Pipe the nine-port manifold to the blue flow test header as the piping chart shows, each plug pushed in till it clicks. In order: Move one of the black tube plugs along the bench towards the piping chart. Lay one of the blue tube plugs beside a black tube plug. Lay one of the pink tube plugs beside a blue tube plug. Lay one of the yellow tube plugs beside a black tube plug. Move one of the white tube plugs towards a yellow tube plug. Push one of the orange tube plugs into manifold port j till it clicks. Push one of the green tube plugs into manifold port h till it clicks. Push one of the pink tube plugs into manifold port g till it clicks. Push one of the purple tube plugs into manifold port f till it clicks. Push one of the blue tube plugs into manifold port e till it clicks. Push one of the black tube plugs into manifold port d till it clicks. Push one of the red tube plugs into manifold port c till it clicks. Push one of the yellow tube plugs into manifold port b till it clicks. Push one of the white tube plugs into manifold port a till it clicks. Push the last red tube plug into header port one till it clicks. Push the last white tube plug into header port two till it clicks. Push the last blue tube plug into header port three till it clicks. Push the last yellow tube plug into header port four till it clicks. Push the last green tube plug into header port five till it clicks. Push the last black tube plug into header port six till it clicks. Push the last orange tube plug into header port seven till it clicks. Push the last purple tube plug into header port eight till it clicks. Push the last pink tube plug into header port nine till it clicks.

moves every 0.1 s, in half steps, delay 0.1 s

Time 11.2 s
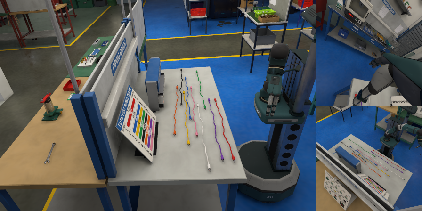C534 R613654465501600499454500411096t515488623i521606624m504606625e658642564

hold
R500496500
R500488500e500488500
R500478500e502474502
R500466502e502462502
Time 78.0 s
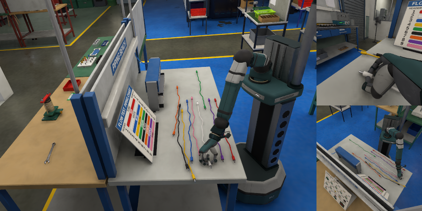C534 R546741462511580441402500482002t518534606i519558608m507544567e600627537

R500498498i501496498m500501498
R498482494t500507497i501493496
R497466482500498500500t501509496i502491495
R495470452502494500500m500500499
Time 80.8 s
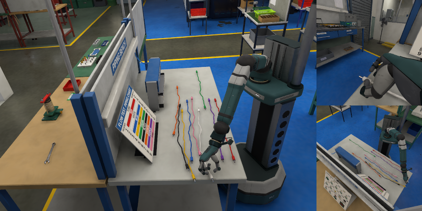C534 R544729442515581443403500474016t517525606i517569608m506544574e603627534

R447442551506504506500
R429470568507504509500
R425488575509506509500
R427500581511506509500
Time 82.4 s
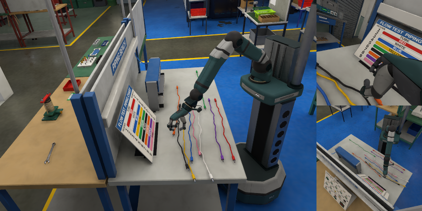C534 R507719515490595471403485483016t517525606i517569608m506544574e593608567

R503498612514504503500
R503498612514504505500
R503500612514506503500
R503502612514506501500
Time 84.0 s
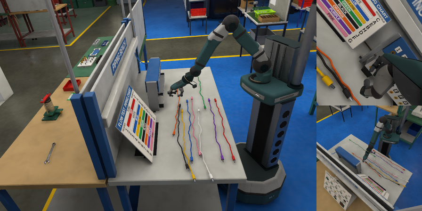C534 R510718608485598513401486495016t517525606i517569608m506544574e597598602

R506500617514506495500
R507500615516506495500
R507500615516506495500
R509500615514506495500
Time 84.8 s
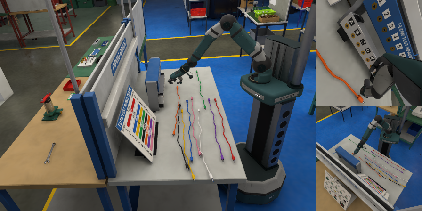C534 R513719655495594534400495500016t517525606i517569608m506544574e597603619

R526518600512502493500
R520514565508502495500
R510506527504500498500
hold
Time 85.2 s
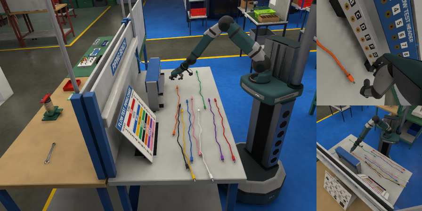C534 R517721672500591541400499502016t517525606i517569608m506544574e596606625

hold
hold
hold
R505528508
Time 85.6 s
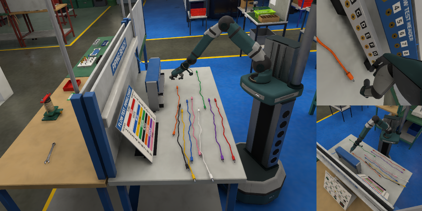C534 R517721673500591542400499502016t517525606i517569608m506544574e596606625

R513554517502500498500
R511560515
R506544506
R502524500
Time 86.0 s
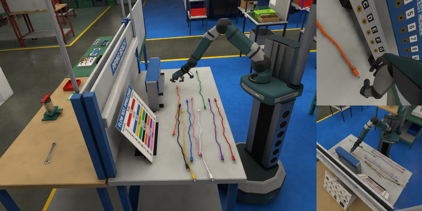C534 R519730675501591542400500502016t517525606i517569608m506544574e593611629

R500508500500500500500
hold
R500500500
R500502498t500503500i500496500
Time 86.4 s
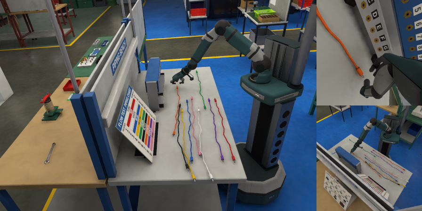C534 R519732675501591543400500502016t517525606i517569608m506544574e592612629

R497510488506492500500t500504499i500496499m500500499
R493518478510486501500t500503500i500497500m499500500
R493528478510488501500t501505498i501495498m500500499
R495530486506492500500t500500501i500500501m500500501
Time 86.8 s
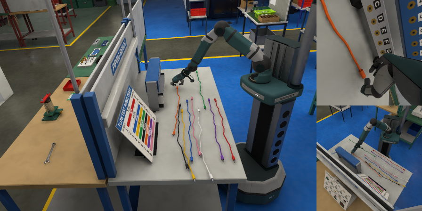C534 R518736672498588547400500495010t517530606i518564607m506544574e590614629

R497526492t500502499i500496499m500500499
R498520496502498500500t500498501i500502501m500500501
R500512498
R500508500
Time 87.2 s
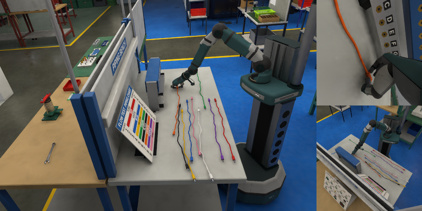C534 R517740671496587549400500493009t517530606i518564607m506544574e588617629

R500504500
Ri499501501
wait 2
Rt500505501i500496501
hold
Rt500504500i500495500
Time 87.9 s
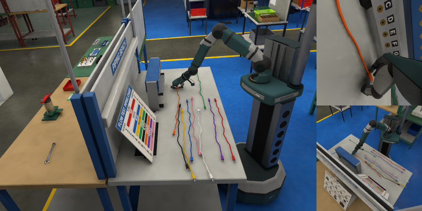C534 R517740671496587549400500493007t517531607i518563608m506544574e588617629

Ri501495500
Rt501502500i501495500
Rt500499499i500499499
Rt500502498i500498498m500500497
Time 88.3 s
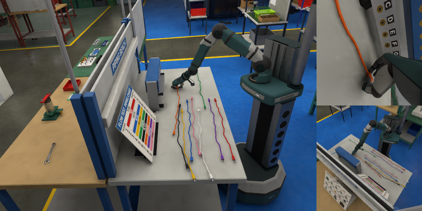C534 R517740671496587549400500493003t517533607i518559608m506544574e588617629

Rt501505497i501495497
Rm500500497
Rt501506498i501494498m500500497
R502500500m500500497
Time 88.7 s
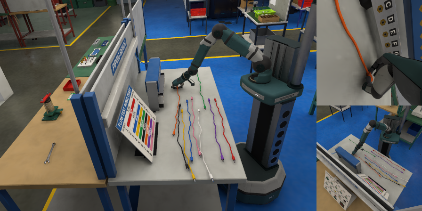C534 R517740671496587549400500493002t518534605i519559607m506544571e588617629

Ri501494498m500500497
Rt501505498m500500497
Rt500503499i500497499m500500497
Rt500502499m500500497
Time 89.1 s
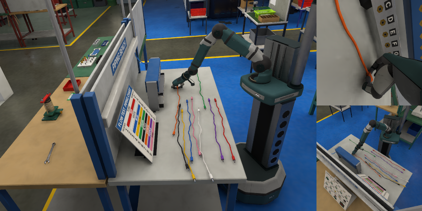C534 R517740671496587548400500493002t518534606i519558607m506544567e588617629

R500490500t501504498i501495498m500501498
R500468500t501508496i501492496
R500438502502498498500m500501499
R498412502504494496500t501509496i502491496m500500499
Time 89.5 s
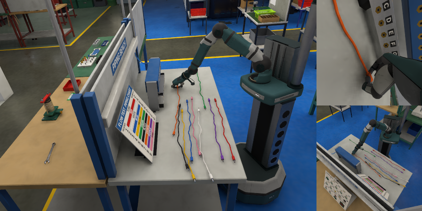C534 R517736671496587549400500493002t518534606i518558607m506545565e590613628

R498412502507488490500
R498432502511480483500t501510495i502490495m500500499
R498458504513476479500t501509496i501492496
R498482504515474479500
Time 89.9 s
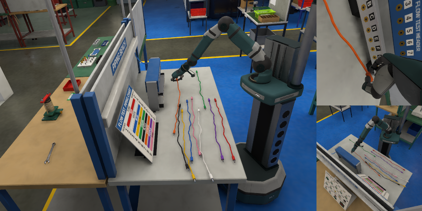C534 R517720671498584554402510482002t518534606i519558608m506545563e597605624

R496496504515472479500
R498502502513472479500
R498502502513472479500
R498502502513472479500
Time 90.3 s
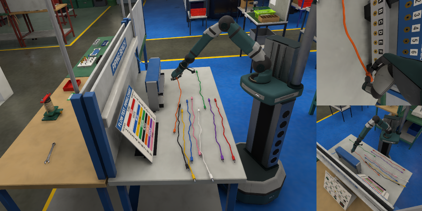C534 R516719672499578562410527465002t518534606i519558608m506545563e596605624

R498502504513470481500
R498504504513470481500
R498502504511470481500
R500502504511470481500
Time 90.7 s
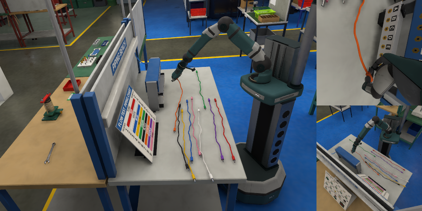C534 R516719673495572569424543450002t518534606i519558608m506545563e594607624

R500502504511470481500
R500502504509470481500
R500502504509470483500
R500502504509468483500
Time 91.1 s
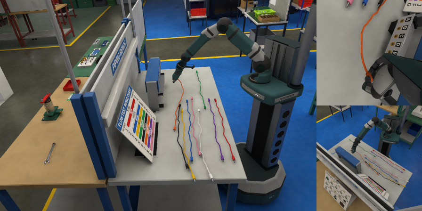C534 R515719674489568573444556440002t518534606i519558608m506545563e593608624

R500502504509468483500
R500502506507468482500
R500502506507468482500
R500502506507468482500
